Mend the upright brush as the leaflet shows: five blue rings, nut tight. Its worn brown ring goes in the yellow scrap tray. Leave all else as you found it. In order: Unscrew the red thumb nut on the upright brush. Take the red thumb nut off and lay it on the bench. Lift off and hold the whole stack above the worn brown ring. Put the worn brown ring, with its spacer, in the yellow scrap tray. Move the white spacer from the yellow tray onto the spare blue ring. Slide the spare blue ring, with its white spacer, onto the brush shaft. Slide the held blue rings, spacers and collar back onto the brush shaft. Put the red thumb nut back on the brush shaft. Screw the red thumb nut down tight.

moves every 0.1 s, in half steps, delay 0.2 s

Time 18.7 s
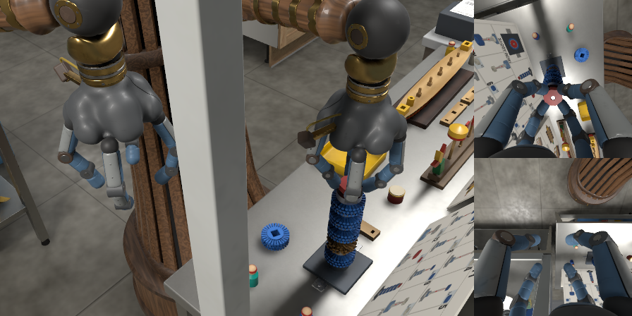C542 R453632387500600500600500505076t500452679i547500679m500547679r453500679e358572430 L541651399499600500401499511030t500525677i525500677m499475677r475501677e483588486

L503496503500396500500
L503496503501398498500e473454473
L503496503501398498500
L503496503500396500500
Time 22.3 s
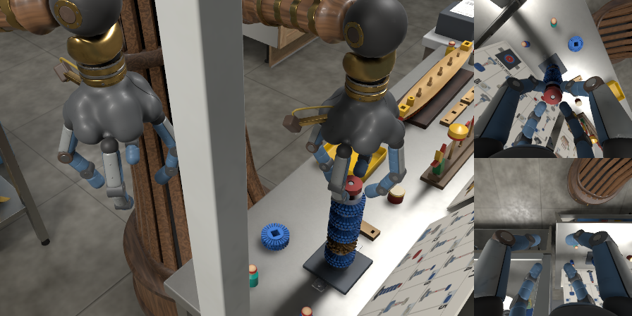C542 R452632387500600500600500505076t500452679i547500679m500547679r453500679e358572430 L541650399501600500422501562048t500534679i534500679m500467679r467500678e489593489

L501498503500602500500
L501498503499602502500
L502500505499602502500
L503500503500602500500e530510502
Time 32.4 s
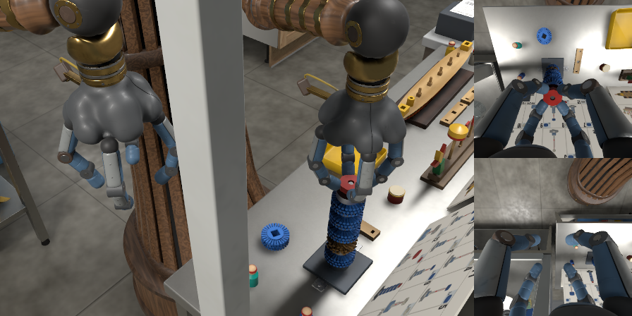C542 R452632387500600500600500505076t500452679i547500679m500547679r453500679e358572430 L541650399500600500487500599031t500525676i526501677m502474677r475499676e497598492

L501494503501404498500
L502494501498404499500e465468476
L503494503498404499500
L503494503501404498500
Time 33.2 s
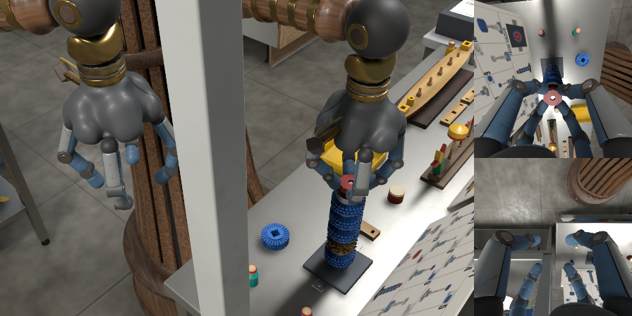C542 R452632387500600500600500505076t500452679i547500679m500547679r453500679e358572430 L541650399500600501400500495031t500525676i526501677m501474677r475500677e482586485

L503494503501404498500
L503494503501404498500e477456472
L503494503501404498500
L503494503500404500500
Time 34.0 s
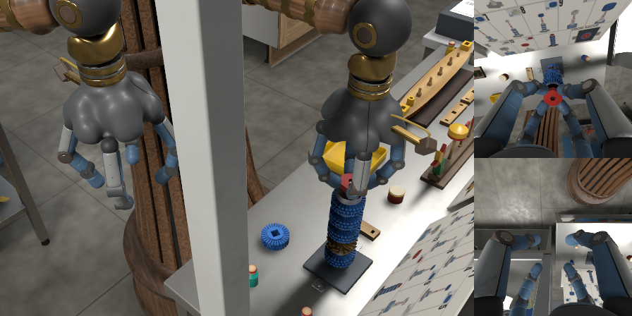C542 R452632387500600500600500505076t500452679i547500679m500547679r453500679e358572430 L541650399499600500498500400031t500525676i525500677m499474677r475500677e470569475

L500492504
L500490504
L501492503
hold
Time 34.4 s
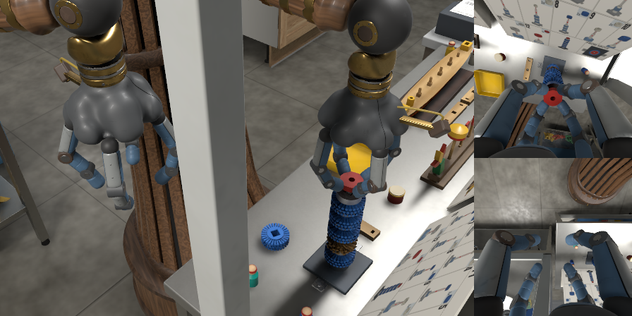C542 R453632387500600500600500505076t500452679i547500679m500547679r453500679e358572430 L541649399499600500529500404031t500525676i525499677m499474677r475500677e469565473

hold
L500476504500502500500
L499458506500504500500
L497456521500506500500e482484501
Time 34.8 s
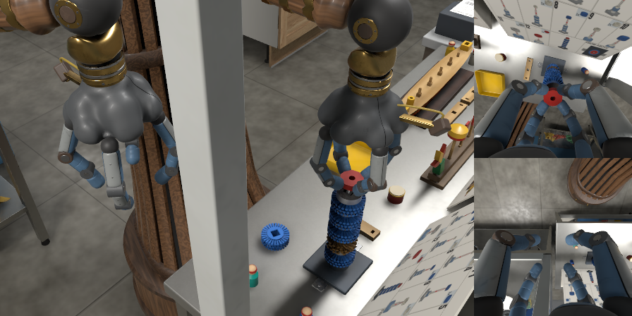C542 R452632387500600500600500505076t500452679i547500679m500547679r453500679e358572430 L541648399499600500528500404031t500525676i525499677m499474677r475500677e468564473

R505498504 L493464541500508500500
R523498508 L487478569500508500500
R545500511 L483494593500510500500
R572500515 L482506599503510499500
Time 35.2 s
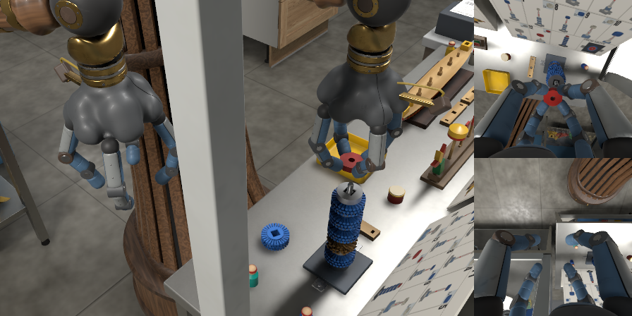C542 R453632387500600500600500505076t500452679i547500679m500547679r453500679e358573430 L540640403499600499524500403031t500525676i525499677m499474677r475500677e464562475

R594502515 L483514597502510501500t500474483i460497471m498540472r539501473
R603504515 L485526592502510501500
R605504516 L483538587502510501500
R602502517e585502466 L483550582504510502500
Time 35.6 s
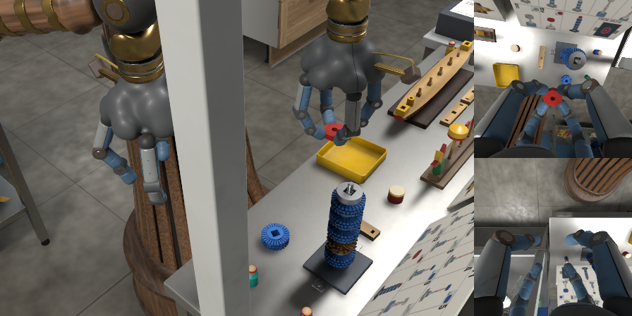C542 R470633390500600501600500505076t500452679i547500679m500547679r453500679e375576421 L536641426500600499516499401031t500525676i525499677m499474677r475500677e453570493

R599502518e584498468 L485560579502510501500
R600500516e588498474 L486566570502508501500
R602502517e591496477 L488572562502508501500
R605502516e592494480 L491570549502506501500
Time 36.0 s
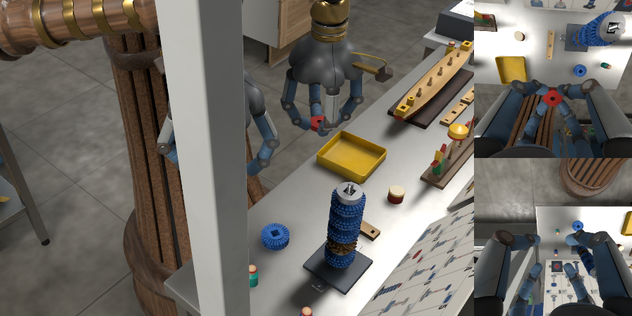C542 R490634392499600501600500505076t500452679i547500679m500547679r453500679e390576415 L533651441500600499509499400031t500525676i525499677m499474677r475500677e449575504

R605502516e593492482 L495568537500504500500
R603502515e593488487 L495566526500504500500e502508510
R600502516e592486490 L498564519e498490484
R598504515e591484497 L498564510e504494480
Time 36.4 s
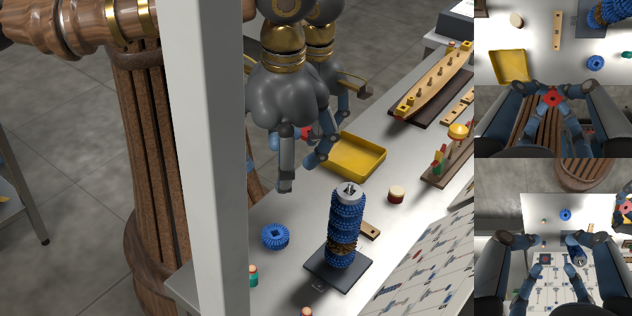C542 R513635396499600501600501505076t500452679i547500679m500547679r453500679e411574411 L530667452500600500504500400031t500525676i525499677m499474677r475500677e449580515

R592508515496502498500e587484501 L498566505e516512494
R569518511 L500568504
R544532509 L500568504r539500472
R519546506 L500564504
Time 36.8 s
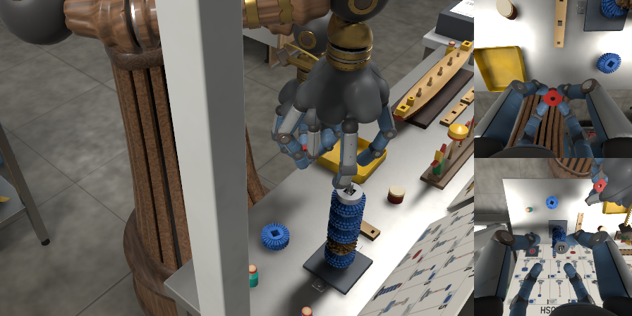C542 R535636399499600500600501504076t500452679i547500679m500547679r453500679e432571409 L530682454499600501503501400031t500525676i525499677m499474677r475500677e450580513

R505556502 L499558502e525524502
R498562499 L499546502
R497564501 L501536503
R499562502 L501524503
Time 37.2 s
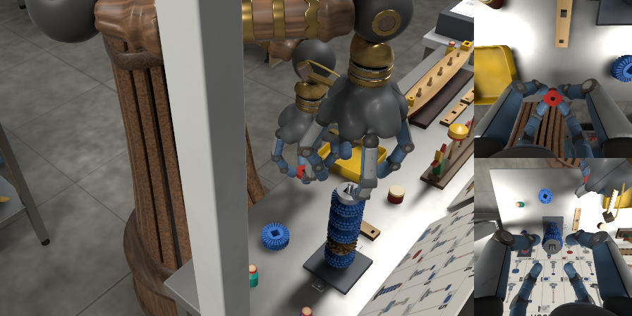C542 R541646400499600500600501504076t500452679i547500679m500547679r453500679e438573412 L530697454499600501503501400031t500524676i525499677m500474677r475500677e454585513

R501562503e505514513 L501516503
R500562504e508512512
R499560502 L499502502
R499552502
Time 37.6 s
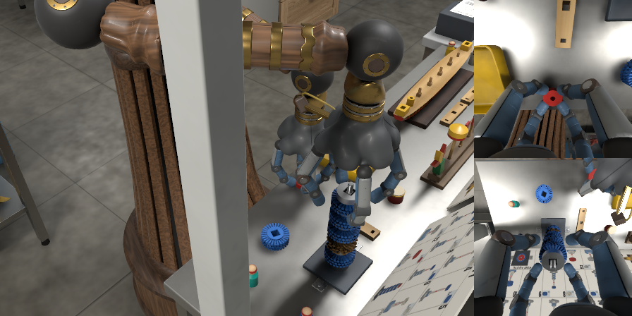C542 R541661399500600500600500504076t500452679i547500679m500547679r453500679e439577416 L530703454500600500503500400031t500524676i525499677m500474677r475500677e457587513

R498544504
R500534504 L501498503
R501524503
R499512502
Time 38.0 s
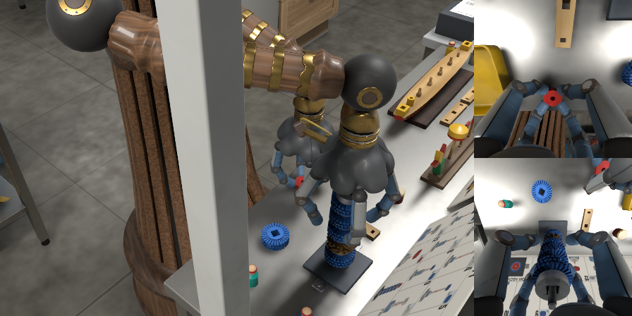C542 R541673399500600500600500504076t500452679i547500679m500547679r453500679e441581420 L530704454500600500503500400031t500524676i525499677m500474677r475500677e457587513

hold
hold
hold
Rt500506500i495500500m500495500r505500500 Lt500487493i478498488m499522488r522500488
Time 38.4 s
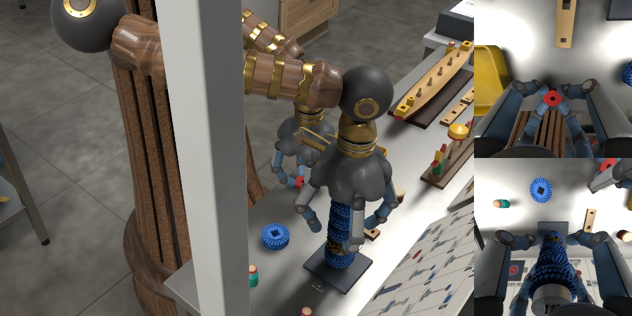C542 R541677399500600499600500504076t500452679i547500679m500547679r453500679e442582421 L530703454500600500503500400031t500524676i525499677m500474677r475500677e457587513

Rt500511500i489500500m500489500r511500500 L501496503t500499500i499500500m500501500r501500500
Rt500512500i488500500m500488500r512500500 Lt500501500i501500500m500499500r499500500
Rt500501500i499500500m500499500r501500500 L499498502t500501500r499500500
Rt500507496i489500495m500488495r511500495 Lt500502499i501500499m500499499r499500499
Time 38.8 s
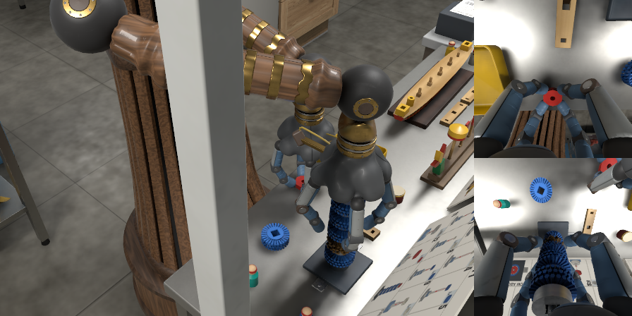C542 R541677399500600499600500504061t500460679i541500679m500541679r459500679e441582421 L530703454500600500503500400034t500526677i527500678m500472678r473499678e457587513

Rt500518491i474500487m500473486r527500486 Lt500502499i502500499m500499499r499500499
Rt500528485i461500477m500458476r542500476 L501502503t500503499i503500499m500497499r497500499
Rt500527485i461500476m500457474r543501474 L501506503t500502500i502500500m500498500
Lt500502501i503500501m500497501r497500501
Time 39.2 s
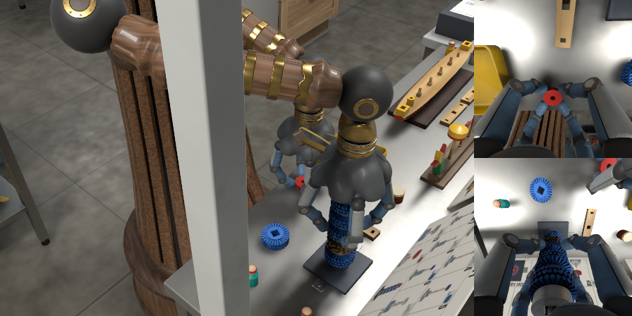C542 R541677399500600499600500504051t500466677i534500677m500537677r463499677e442582421 L530703454500600500503500400038t500528676i529500677m500470677r471499677e457587513

Rm499458475r542501475 Lt500503502i503500501m500497501r497501501
Ri462501477 Li503500501m500497501r497501501
Lt500502501m500497501
Lm500497501r499500501
hold
L499500502
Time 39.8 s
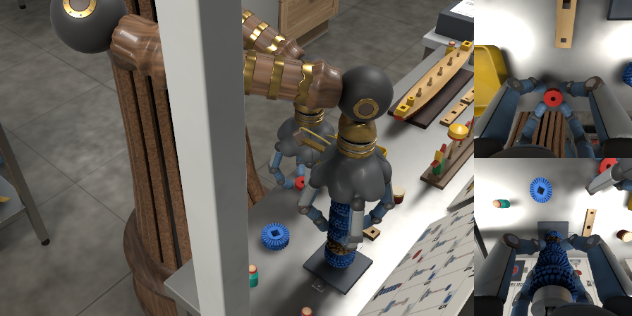C542 R541677399500600499600500504050t500467676i533500676m501537677r463500677e441582421 L530704454500600500503500400047t500533678i533500678m500466678r466500678e457587513

L499502502m500498501
Lm500498501
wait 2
R501484503
R501468503503498499500 Lr499500500
R501452503 Lt500501500i501501500
R501442503500500500500i463502477m498458475e496480481 Li501501501
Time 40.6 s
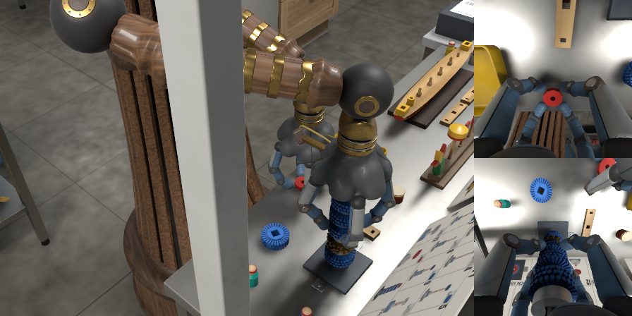C542 R541675399500600500600500504050t500467676i533500676m501537677r463499677e441581421 L530704454500600500503500400047t500533678i533499678m500466678r467500678e457587513

R501436503 Lm499498501
R501436503 Li501500501
R501438503
R501436503 L499498502i502500501
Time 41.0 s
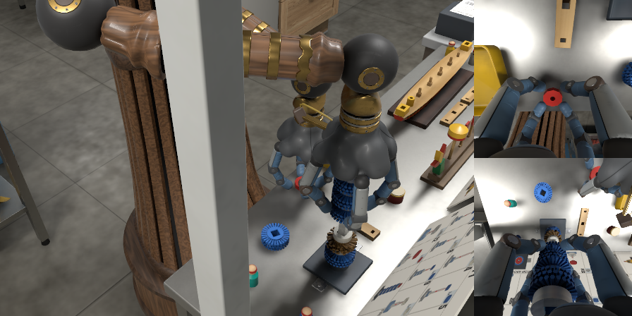C542 R541661399501600500600499504050t500467676i533500676m500537677r463499677e438578416 L530704454500600500503500400048t500534678i533500678m500466678r466500678e457587513

R501434503 L499480502
R499436502e503474479 L501454503i501500500e487490499
R497438501 L501426503m500501500e478480499
R495442502 L499406502t500501501m501501500e472472494
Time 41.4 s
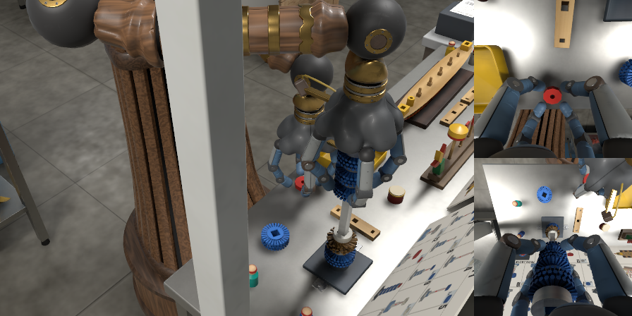C542 R541649399501600500600499504050t500467676i533500676m500537677r463499677e437575414 L530701454500600500503500400050t500534678i535500679m499464679r466500678e456587513

R476456500 L499396502e471468491
R454472495 L501396503502502501500r499500501e476470489
R433486492r542502475 L502404501502506501500e483476488
R420494493 L502414496502508501500e490484487
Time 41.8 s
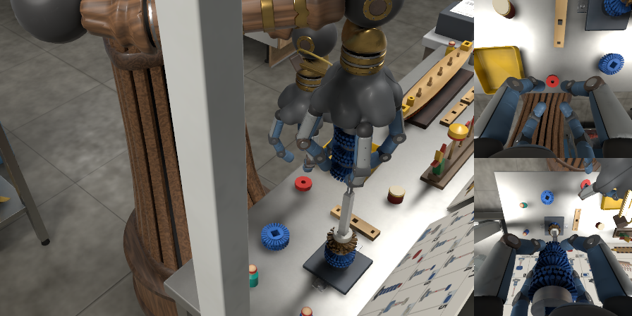C542 R537638399501600500600500504050t500467676i533500676m500537677r463499677e434571410 L530680454500600499503499400050t500535679i535500679m500465679r466500678e449581514

R414498492 L505428494502514501500
R415498490 L509440491500520500500
R416498491 L512454488500526500500
R416498491e425504511 L513464486502530501500
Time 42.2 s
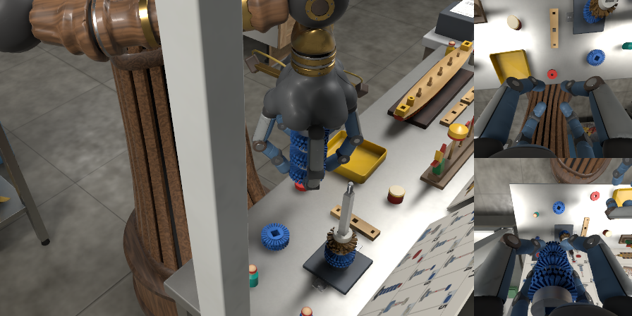C542 R519637396501600500600499504050t500467676i533500676m500537677r463499677e418575411 L530662453500600500494500400050t500535679i535500679m500465679r465500679e446577513

R416500493e425502511 L514470484502532501500
R415498490e425502515 L513474482500534500500
R415498490e428502518 L511476481499536502500
R415498490e429498521 L513474482499534502500e519506478
